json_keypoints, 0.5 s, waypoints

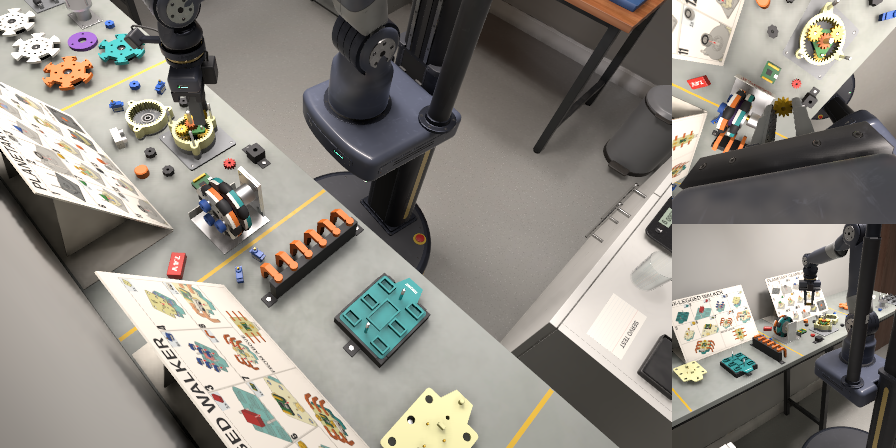R 438 -10 1057, 0 0 -100, -54 -84 0, 25. Base. Camera 627 627 1669, -35 -41 -84, -81 58 6
{"arm": {"points": [437.8, -10.6, 1177.0, 449.9, 9.0, 1057.0, 425.7, -29.2, 1056.9]}, "base": [0.0, 0.0, 0.000]}

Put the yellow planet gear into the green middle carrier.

{"arm": {"points": [434.2, -115.0, 1150.8, 440.0, -107.2, 1030.8, 428.3, -123.3, 1030.8]}, "base": [-0.1, 0.3, 0.001]}
